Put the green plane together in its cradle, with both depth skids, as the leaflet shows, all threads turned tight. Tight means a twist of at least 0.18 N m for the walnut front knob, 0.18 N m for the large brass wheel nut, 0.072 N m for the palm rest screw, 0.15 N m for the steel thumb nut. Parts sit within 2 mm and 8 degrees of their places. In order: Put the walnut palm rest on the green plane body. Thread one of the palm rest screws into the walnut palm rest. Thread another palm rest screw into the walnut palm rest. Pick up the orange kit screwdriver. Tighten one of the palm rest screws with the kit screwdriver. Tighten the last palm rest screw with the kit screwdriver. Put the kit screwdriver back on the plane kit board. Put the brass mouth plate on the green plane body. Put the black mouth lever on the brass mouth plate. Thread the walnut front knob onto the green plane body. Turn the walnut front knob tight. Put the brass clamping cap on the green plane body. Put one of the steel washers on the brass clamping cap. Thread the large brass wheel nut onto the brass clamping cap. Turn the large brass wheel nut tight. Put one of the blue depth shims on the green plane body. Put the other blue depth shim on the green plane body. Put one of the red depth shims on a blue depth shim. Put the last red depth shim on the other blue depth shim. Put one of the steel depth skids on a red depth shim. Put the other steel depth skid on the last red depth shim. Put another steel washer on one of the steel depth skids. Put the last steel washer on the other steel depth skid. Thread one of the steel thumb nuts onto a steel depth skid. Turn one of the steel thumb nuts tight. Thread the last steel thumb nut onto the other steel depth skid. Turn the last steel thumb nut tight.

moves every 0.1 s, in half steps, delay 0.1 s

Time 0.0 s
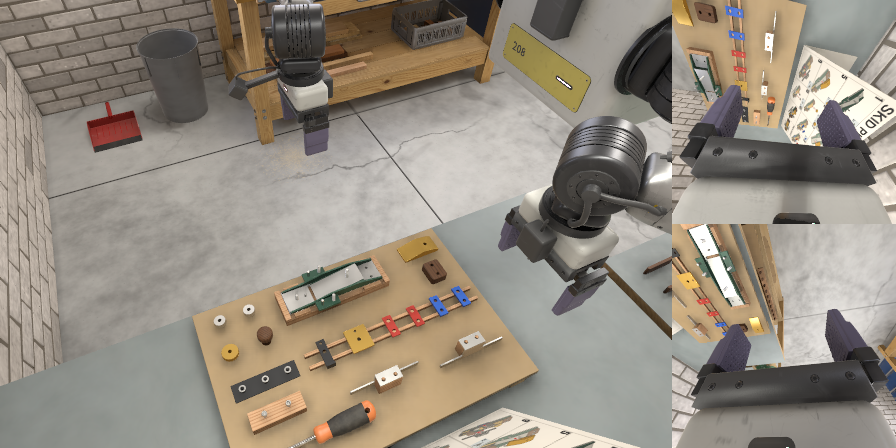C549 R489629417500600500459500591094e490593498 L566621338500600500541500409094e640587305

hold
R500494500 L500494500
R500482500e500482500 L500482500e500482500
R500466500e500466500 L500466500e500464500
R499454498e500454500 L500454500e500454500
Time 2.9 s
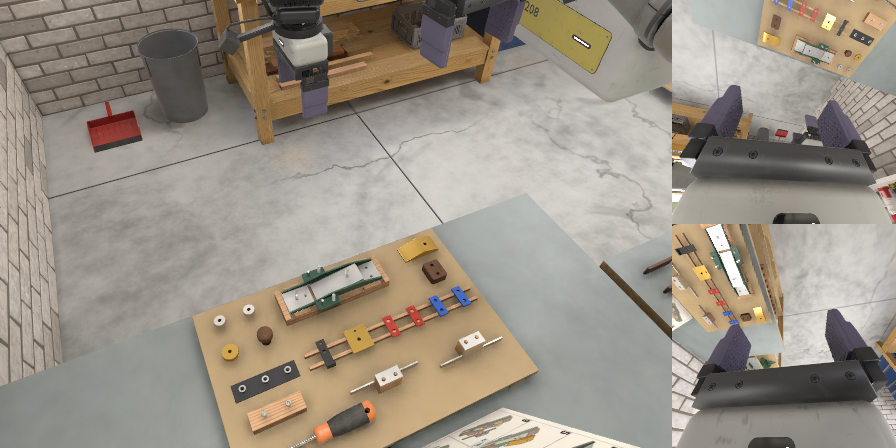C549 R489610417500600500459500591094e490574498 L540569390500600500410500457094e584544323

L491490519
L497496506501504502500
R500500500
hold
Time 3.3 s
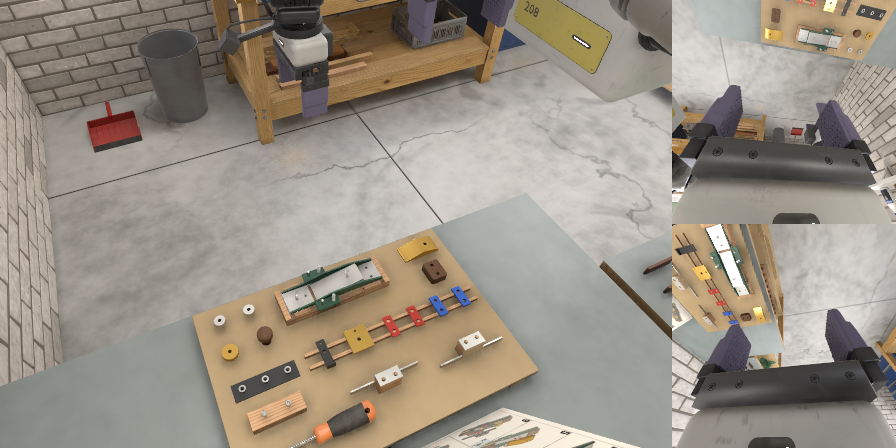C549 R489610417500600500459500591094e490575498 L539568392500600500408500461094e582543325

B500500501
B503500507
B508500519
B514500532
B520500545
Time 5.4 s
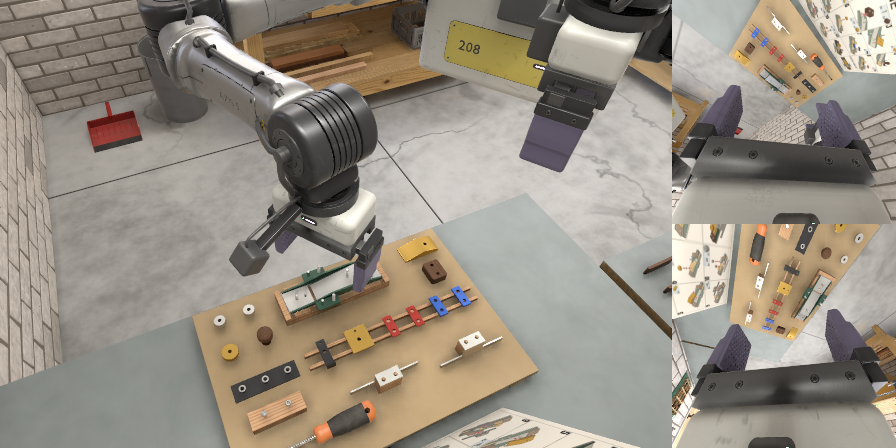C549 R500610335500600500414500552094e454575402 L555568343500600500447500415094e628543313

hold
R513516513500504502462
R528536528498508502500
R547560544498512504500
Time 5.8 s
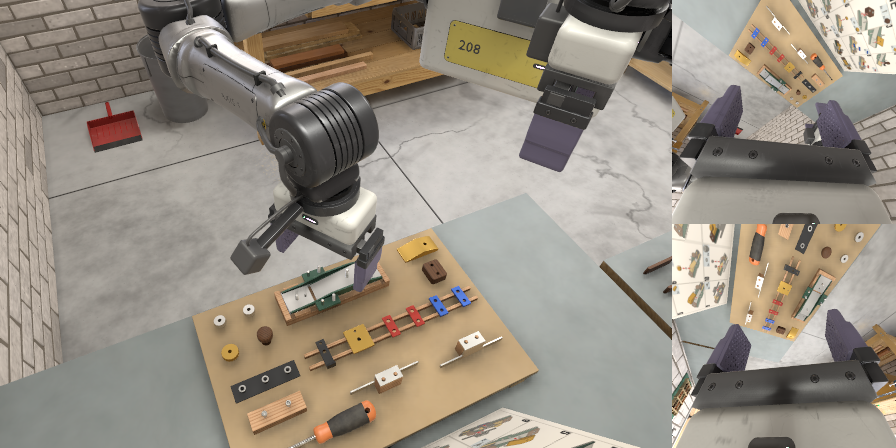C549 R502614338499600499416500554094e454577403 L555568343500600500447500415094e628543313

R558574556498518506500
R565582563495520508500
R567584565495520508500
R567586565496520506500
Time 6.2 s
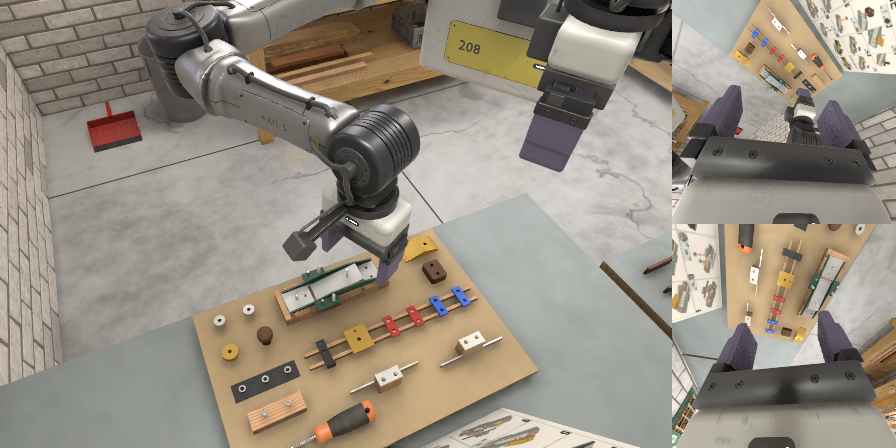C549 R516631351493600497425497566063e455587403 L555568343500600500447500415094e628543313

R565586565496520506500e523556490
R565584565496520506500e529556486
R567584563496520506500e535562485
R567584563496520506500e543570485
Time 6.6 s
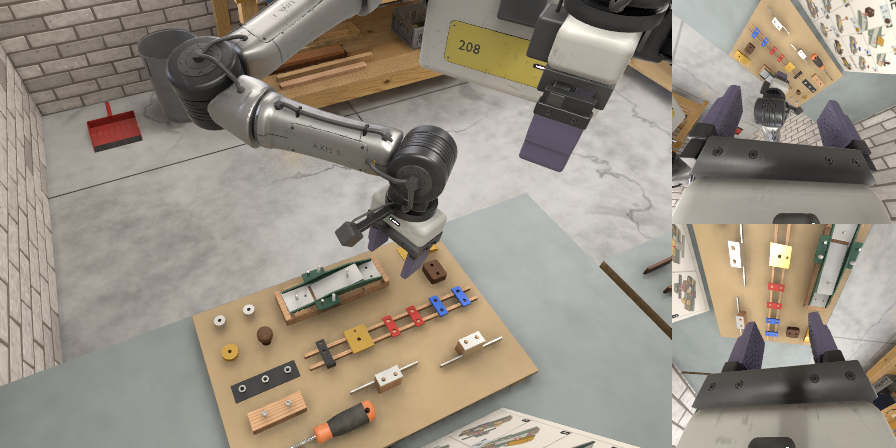C549 R530649365488599495435496576056e461600400 L555568343500600500447500415094e628543313

R567586565494520506500e549574488
R565584565494520506500
R565584565494522506500
R558576557494520506500
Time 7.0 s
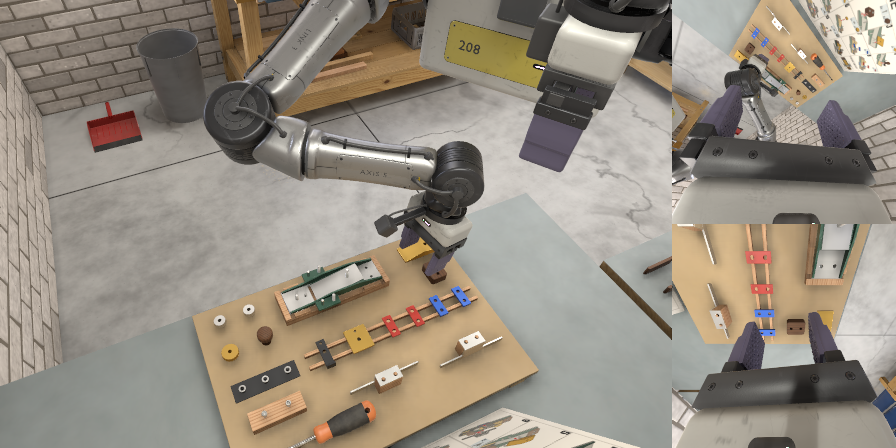C549 R543666378483598492447497584056e473617399 L555568343500600500447500415094e628543313

R551568548494518506500
R535556535494516504500
R522542524496510502500e528530506
R509524511498504502500
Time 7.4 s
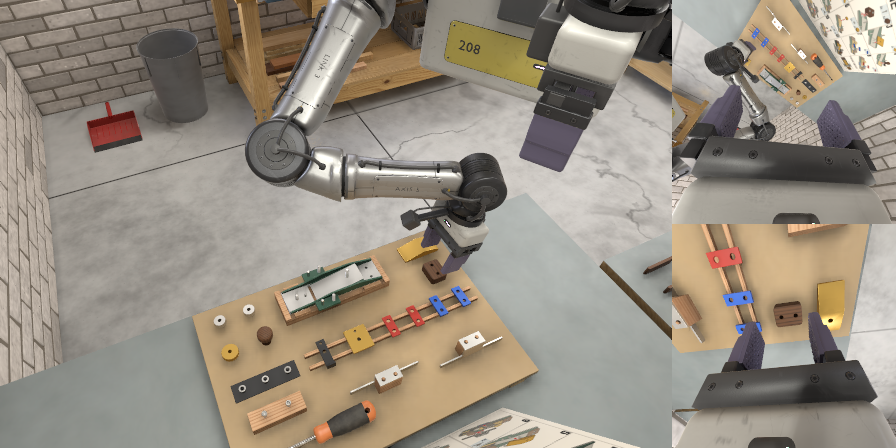C549 R553681388478597490459500591056e482629401 L555568343500600500447500415094e628543313

hold
hold
hold
hold
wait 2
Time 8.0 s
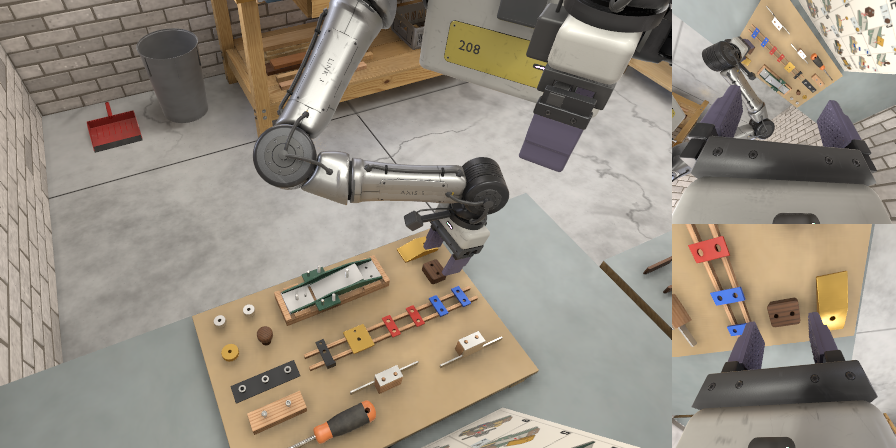C549 R553681388478597490459500591056e482629401 L555568343500600500447500415094e628543313

R500512500
R500524500
R500532502
R500532502
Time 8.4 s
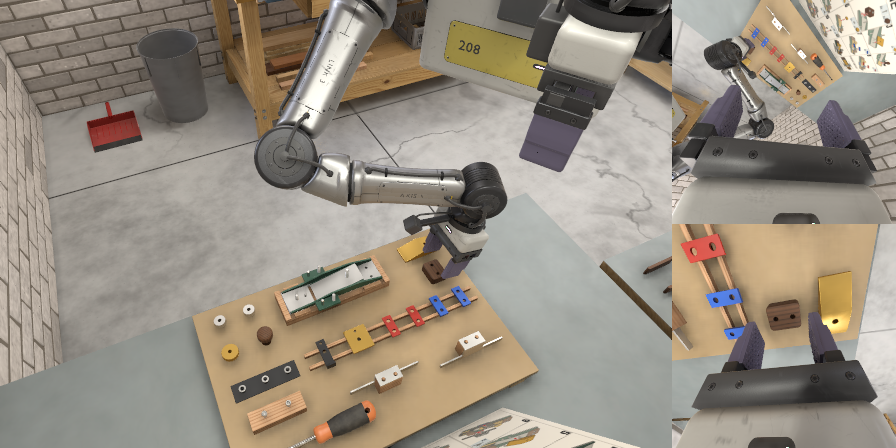C549 R553686388478597490459500591056e483631402 L555568343500600500447500415094e628543313

R500526500
R500518500
hold
R500502500
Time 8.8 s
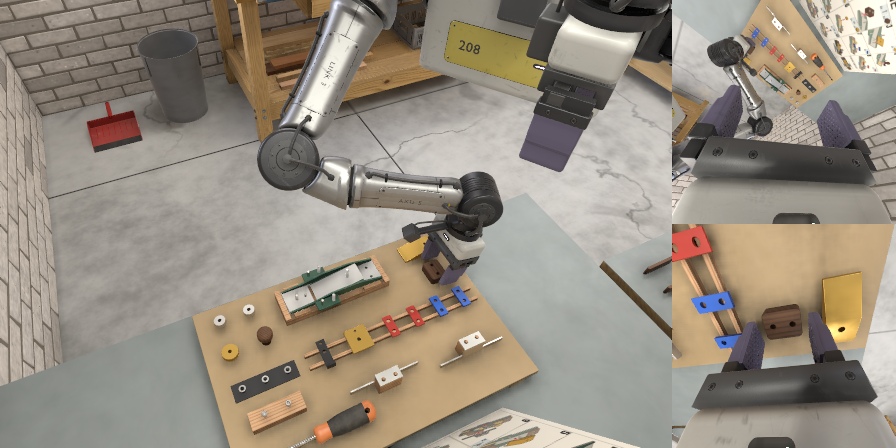C549 R553690388478597490459500591056e483632403 L555568343500600500447500415094e628543313

R500500500502500500495
hold
hold
hold
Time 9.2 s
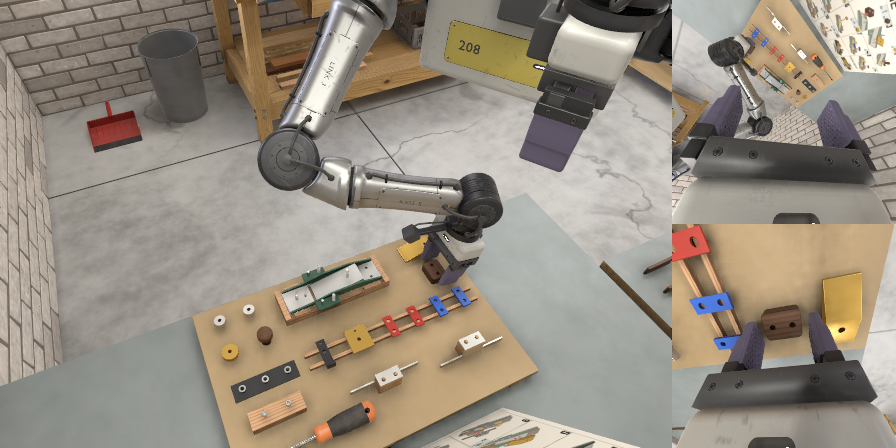C549 R553690388478597491459499591052e483632403 L555568343500600500447500415094e628543313

hold
R500500500500500498495
hold
R500500500500500500495
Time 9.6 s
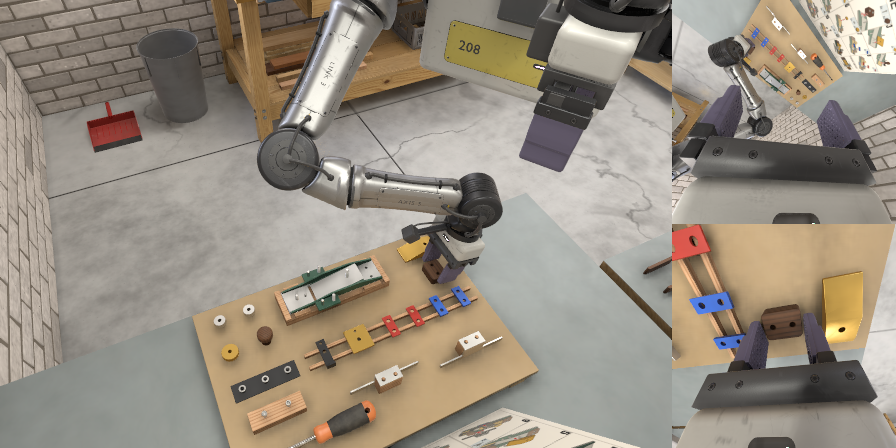C549 R553690388479597491459500591046e483632403 L555568343500600500447500415094e628543313

hold
R500500500500500500495
hold
hold
hold
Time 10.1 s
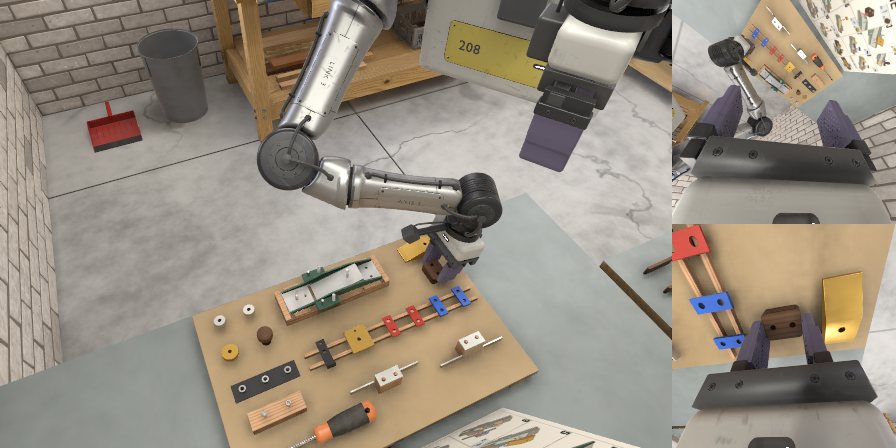C549 R553690388479597491459499591041e483632403 L555568343500600500447500415094e628543313

hold
R500496500
R498488500
R488470499498500500500e484482495
R470456498496500500500e466470497
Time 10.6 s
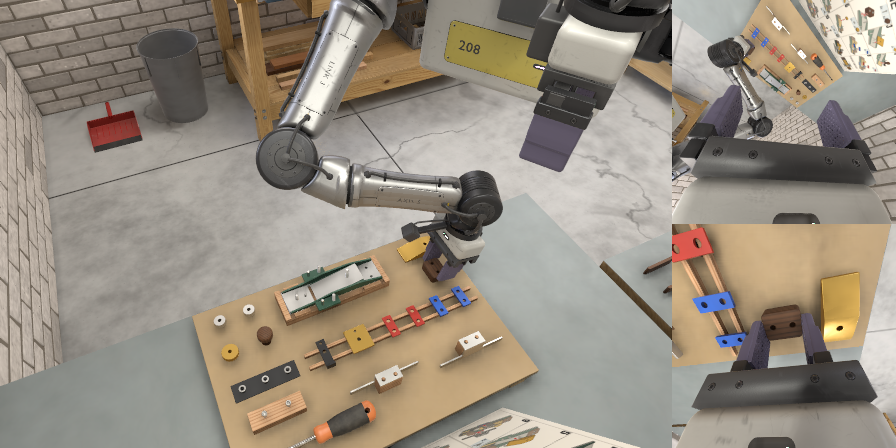C549 R552685388479597490459501591041e482631403 L555568343500600500447500415094e628543313

R432454495492500497500e431456517
R400464492490500495500e403446543
R386476493490500495500e395444560
R390488494490502495500e407448569
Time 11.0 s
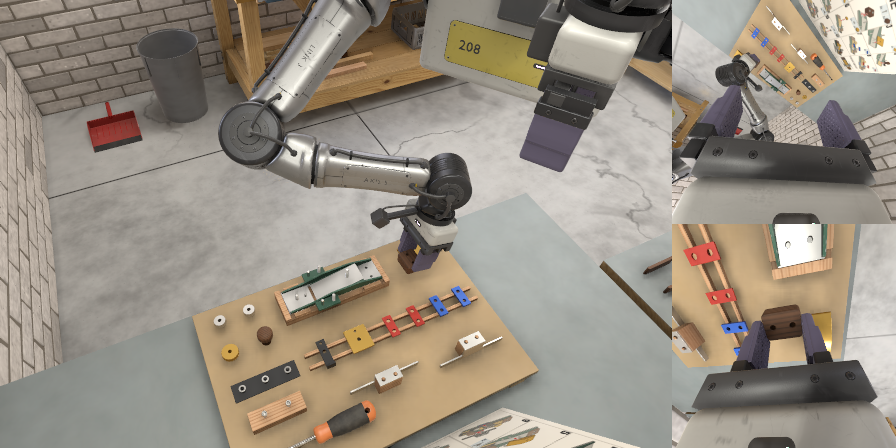C549 R530679386482597483459508591041e463620411 L555568343499600500447499415094e628543313

R418500496492502497500
R448508496494500500500
R476508496
hold
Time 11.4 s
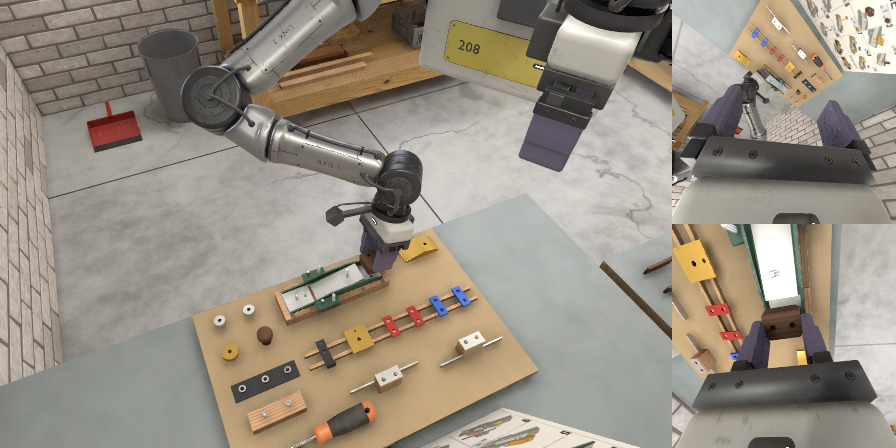C549 R521680386483596480459512591041e453615420 L555568343499600500447500415094e628543313

hold
hold
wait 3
R500506500
R500512500500500498500
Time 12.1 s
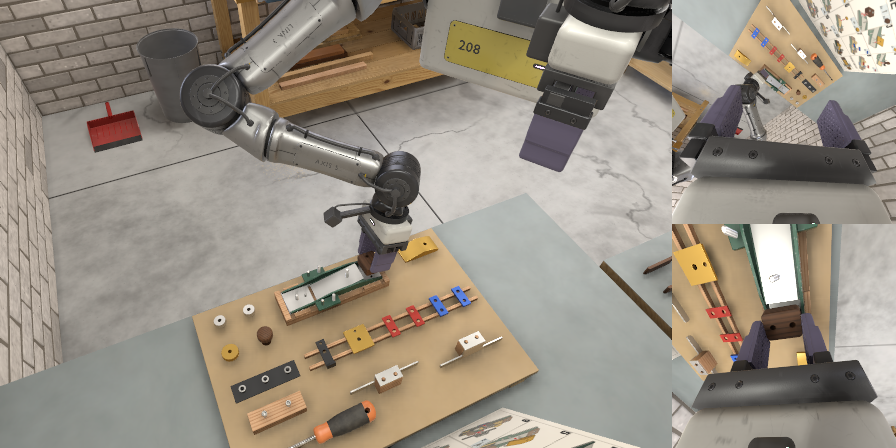C549 R520680386483596480459512591041e454615420 L555568343500600500447500415094e628543313

R500510502
R498506504502500500500
R500504502508500505500
R500506500514500507500
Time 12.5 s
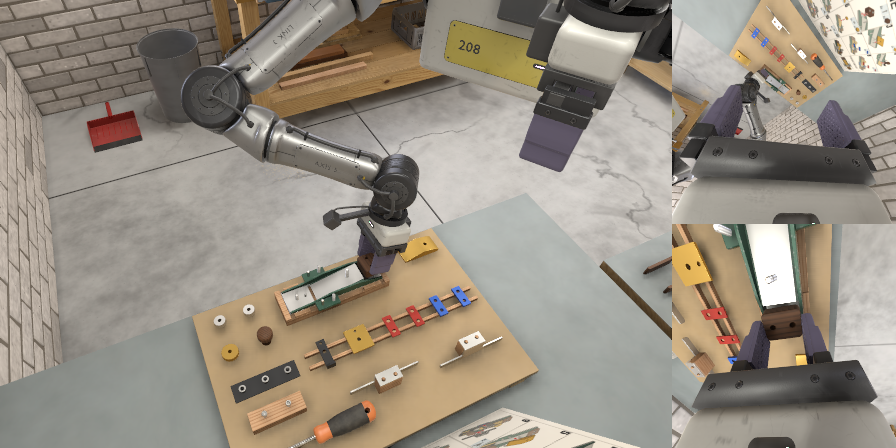C549 R520682386481597483459508591041e454616420 L555568343500600500447500415094e628543313

R500510498514500507500
R500512498512500505500
R502510500508500503500
R502508500
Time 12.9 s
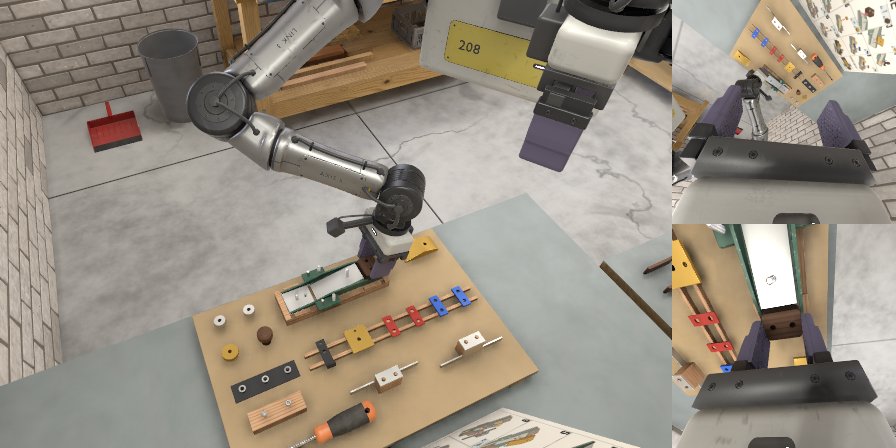C549 R521684386478597491459500591041e457617417 L555568343500600500447500415094e628543313

R500506500
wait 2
R500500500500500500510
R500500500500500500507e500494494
hold
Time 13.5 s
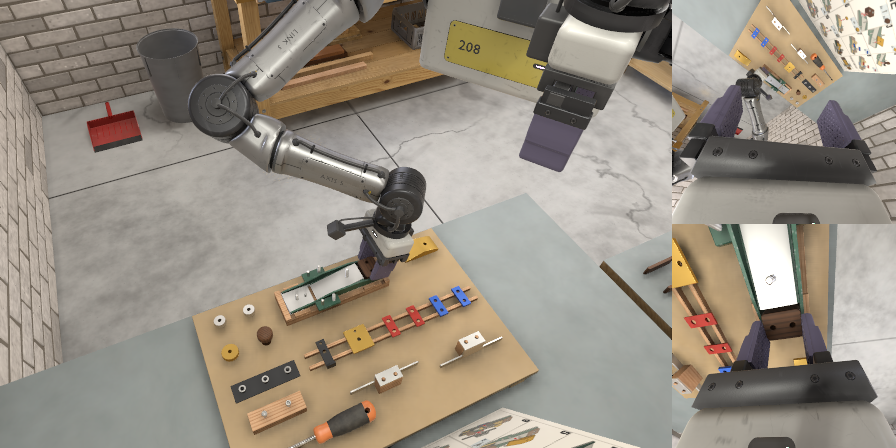C549 R521685386479597491459500591041e457616416 L555568343500600500447500415094e628543313

hold
hold
hold
R500496498
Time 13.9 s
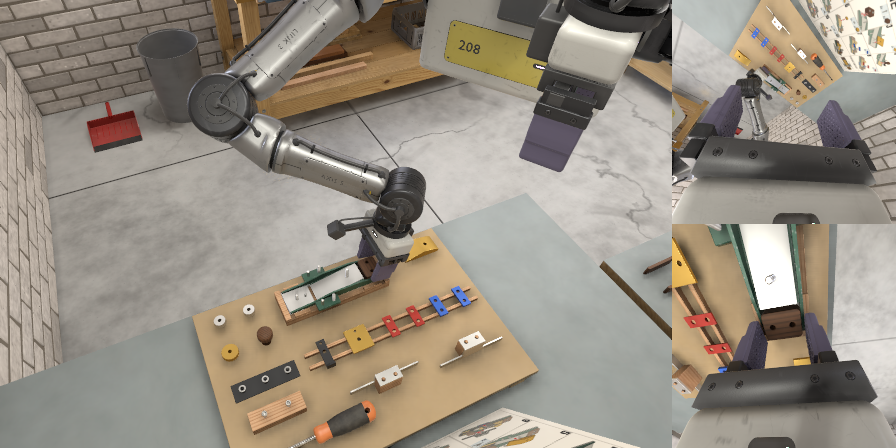C549 R521685386479597491459500591048e457616416 L555568343500600500447500415094e628543313

R500486500
R495472490502494500495
R484458473504482500500
R470462446508464499495
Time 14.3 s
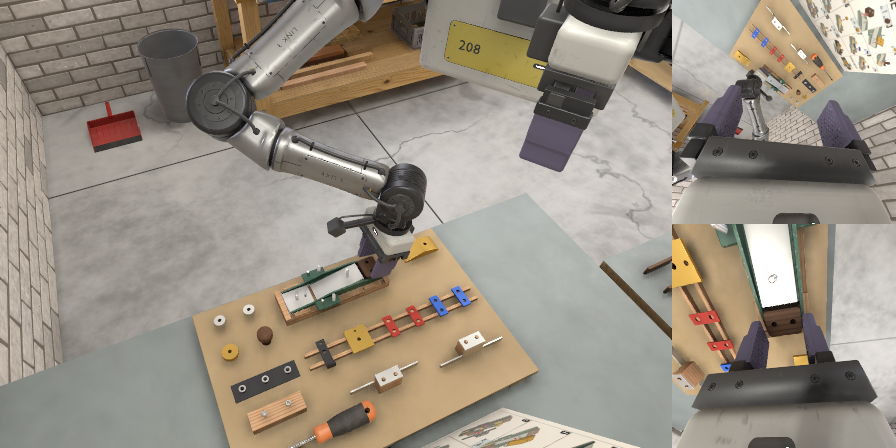C549 R519679383479597491454498589043e455612415 L555568343500600500447500415094e628543313

R454478414514446497500e486432473
R444494395518434495495e494434467
R440502387516430495500e502446468
R440508391514430495495e510462469
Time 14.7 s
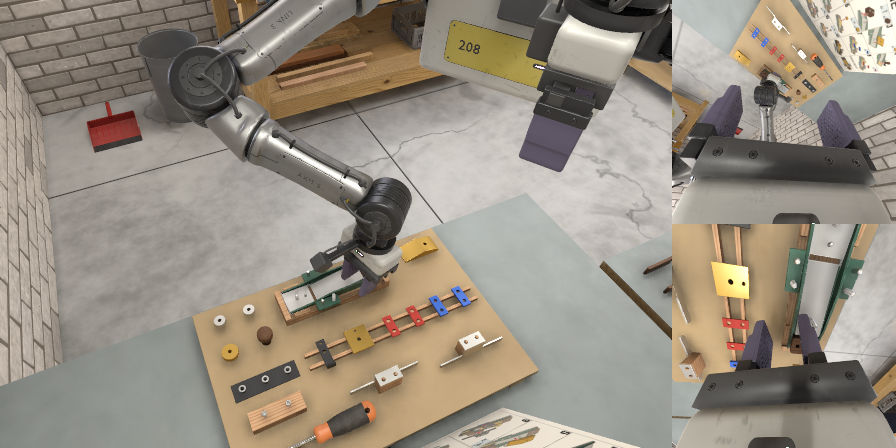C549 R510676365485599494423492564033e454599409 L555568343500600500447499415094e628543313

R440512391515428493500e519474465
R442512391513428493496e527486462
R442510391509430493500e533496460
R446510398509430493500
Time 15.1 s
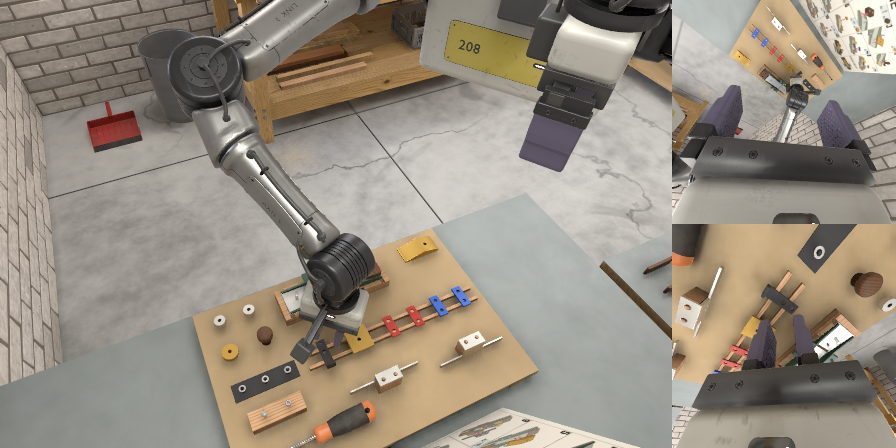C549 R497679341492600498401493516024e459595400 L555568343500600500447499415094e628543313

R449512406507428492500
R458516421505436492500
R470520444504452494500
R482520467502470498500
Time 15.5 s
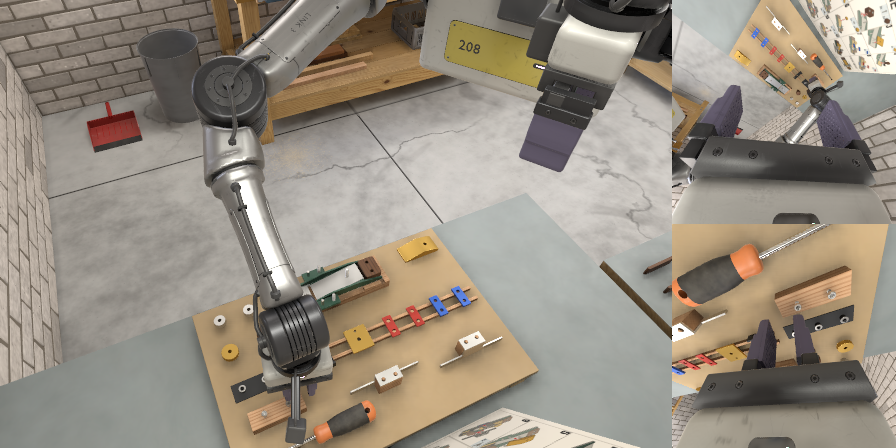C549 R486681322499600500405499468024e470600392 L555568343500600500447500415094e628543313

R493512487500486500500
hold
hold
hold
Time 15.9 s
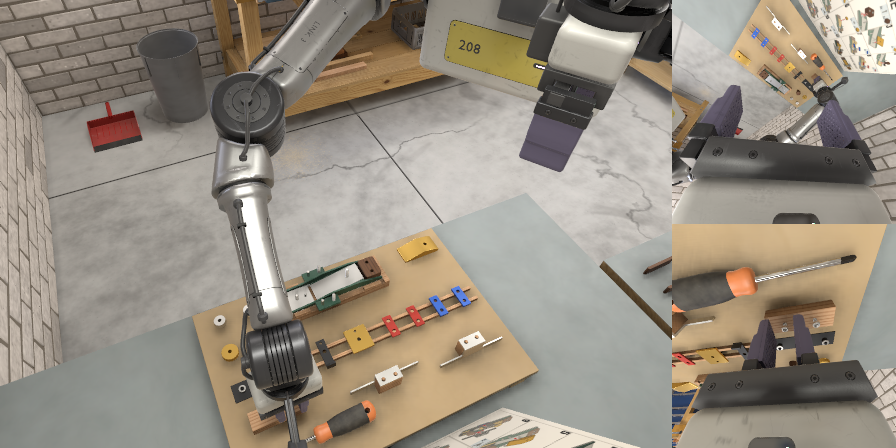C549 R485683319500600500409500459024e472602391 L555568343500600500447500415094e628543313

hold
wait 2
R500508500
R502516500
R502518500
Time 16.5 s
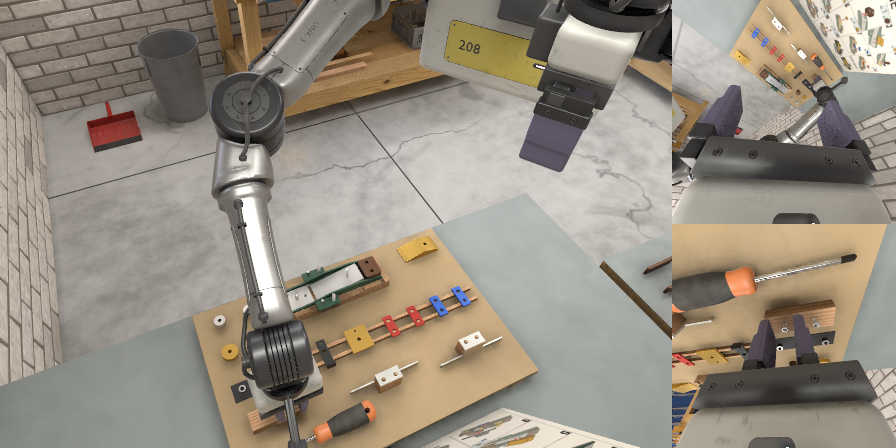C549 R485685319500600500409500459024e473603391 L555568343500600500447500415094e628543313

R500514500
R498508500
hold
hold
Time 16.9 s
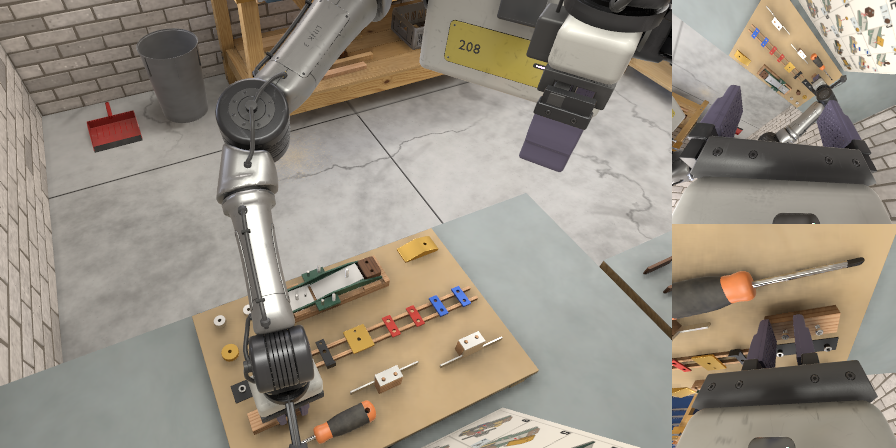C549 R485687319500600500409500459024e474604391 L555568343500600500447500415094e628543313

R502500500500500500494
hold
R500500500
hold
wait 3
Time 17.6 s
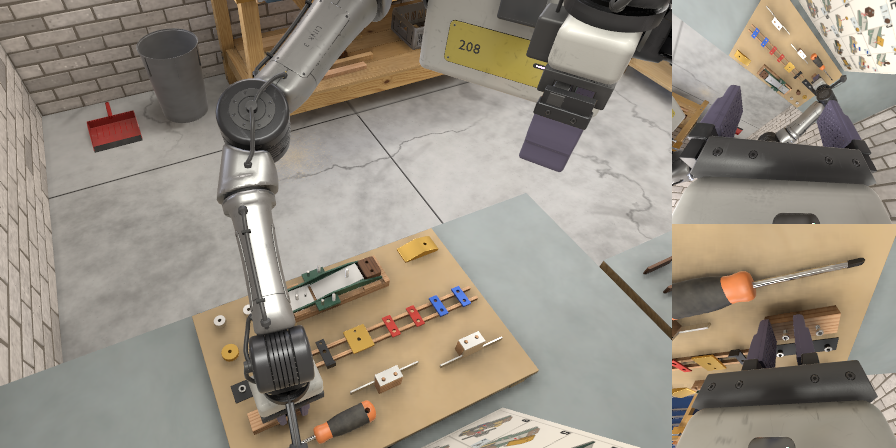C549 R485687319500600500409500459024e474604391 L555568343500600500447500415094e628543313

hold
R500500500500500500494
hold
R500500500500500500496
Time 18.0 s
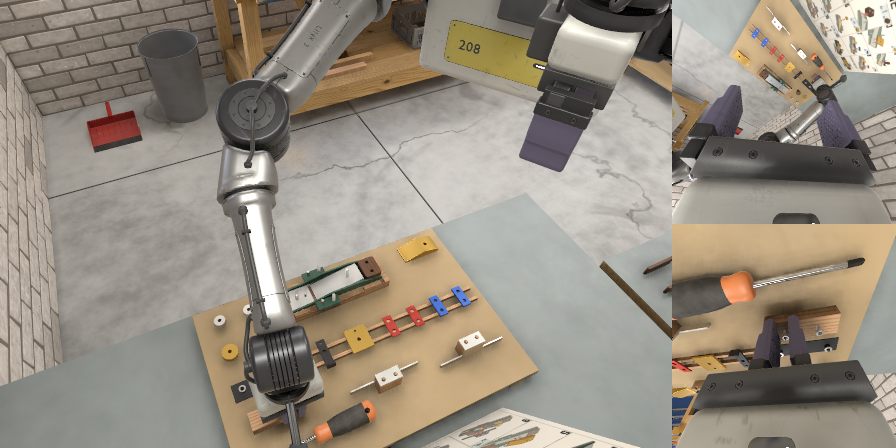C549 R485687319500600500409500459013e474604391 L555568343500600500447500415094e628543313

hold
R500500500500500500497
hold
hold
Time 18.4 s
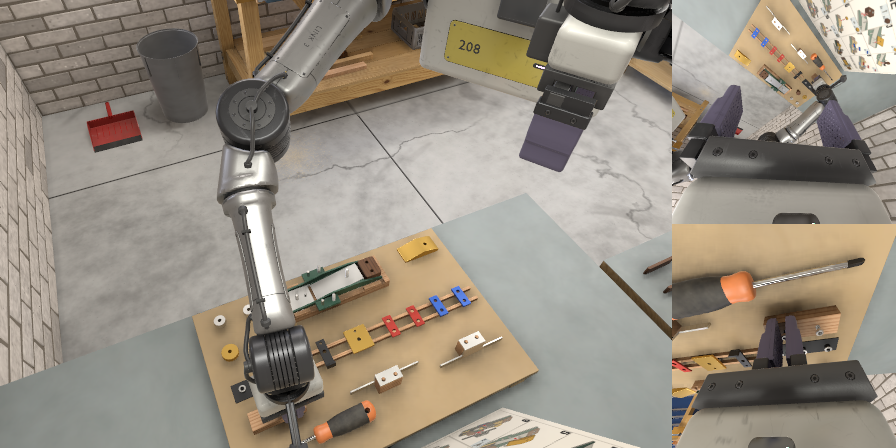C549 R485687319500600500409500459008e474604391 L555568343500600500447500415094e628543313

hold
R500492500
R500484500
R500480500
R500480502500496500500
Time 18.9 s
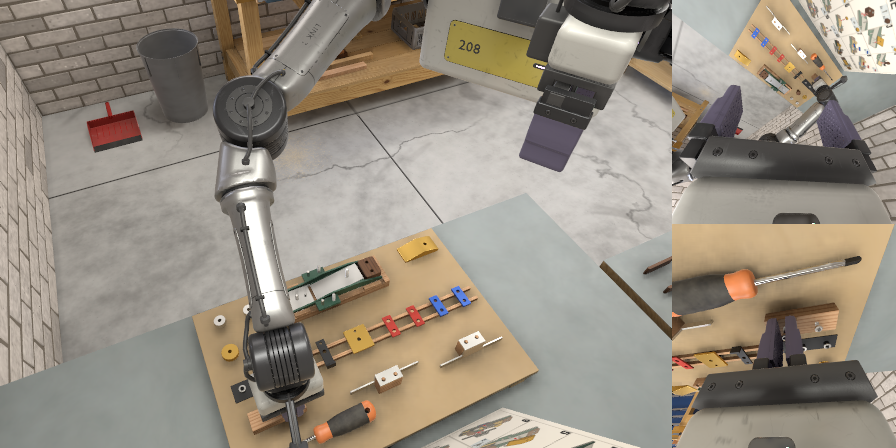C549 R485684319500600500409500459008e472603391 L555568343500600500447500415094e628543313

R505480512500482500500e479478506
R512482527500462500500e471474512
R520484548500434498500e458476529
R529488564502408498500e455476533
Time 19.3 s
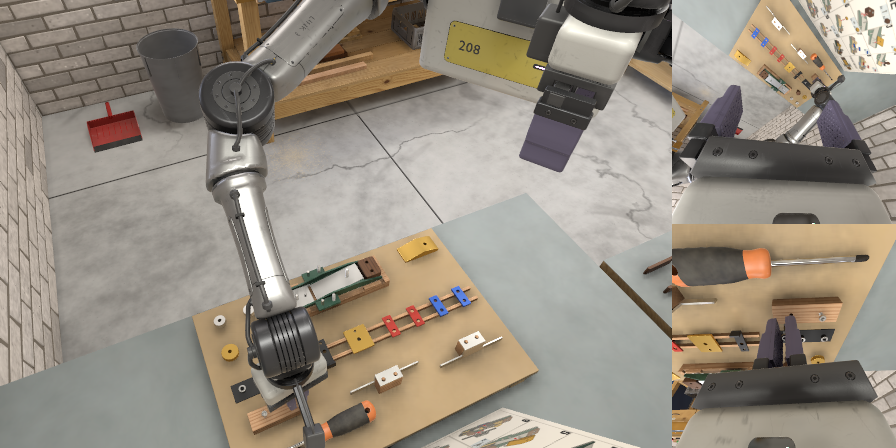C549 R488680325500600500424500435008e466598395 L555568343499600500447499415094e628543313

R532492575502396500500e455474537
R534492577500396500500e459478535
R536492579500396500500e466476530
R536494579500396500500
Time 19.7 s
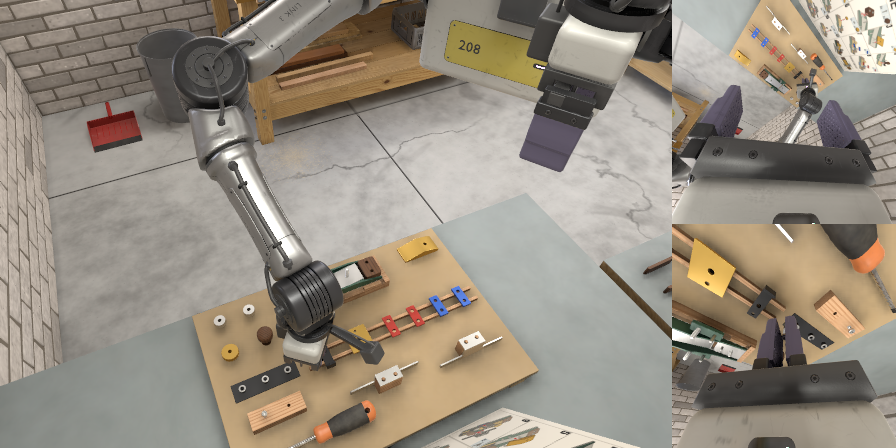C549 R496678344499600500503500400008e457592402 L555568343499600500447500415094e628543313

R536494579502396500500
R534494579502394500500
R534494579502396500500e483474515
R536494579502396500500e487472509
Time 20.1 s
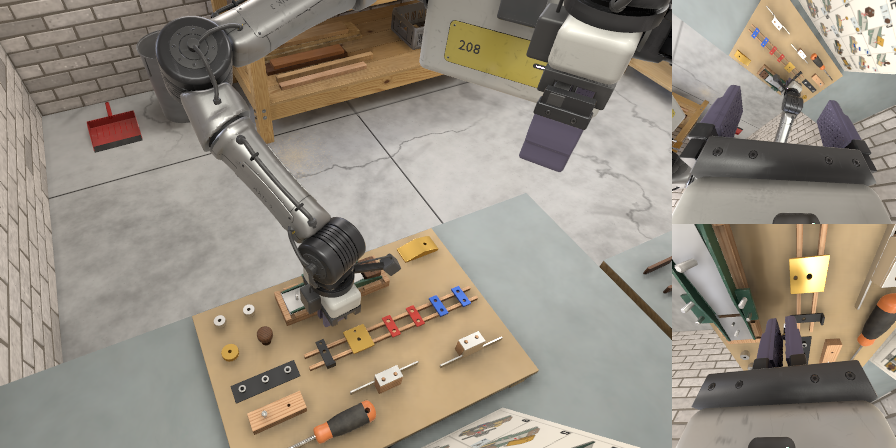C549 R504677361499600500573500432008e452588407 L555568343500600500447500415094e628543313

R536494577500396498500e492474505
R536494579500394498500e491480507
R532496577502396500500e491502513
R531496571502396500500e491516517
